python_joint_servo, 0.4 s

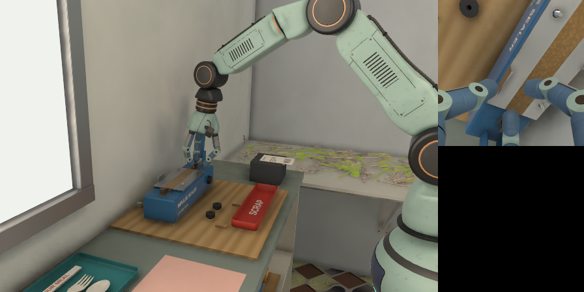R joints 10 27 87 4 49 -14, 560 -90 134, 14 0 -99, 99 4 14, 30, tips 0 -23 147, 20 11 147, -20 11 147. Torso joints 264. Base. Camera 171 836 456, 32 -91 -27, -94 -34 3
arm.servo_j([0.169, 0.479, 1.522, 0.061, 0.853, -0.241])
arm.gripper.move(0.030)
arm.move_thumb(0.000, -0.023, 0.147)
arm.move_index(0.020, 0.011, 0.147)
arm.move_middle(-0.020, 0.011, 0.147)
torso.move(0.264)
base.move(0.000, 0.000, 0.000)

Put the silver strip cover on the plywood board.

arm.servo_j([0.170, 0.513, 1.554, 0.073, 0.780, -0.254])
arm.gripper.move(0.018)
arm.move_thumb(0.000, -0.020, 0.146)
arm.move_index(0.015, 0.009, 0.145)
arm.move_middle(-0.015, 0.009, 0.145)
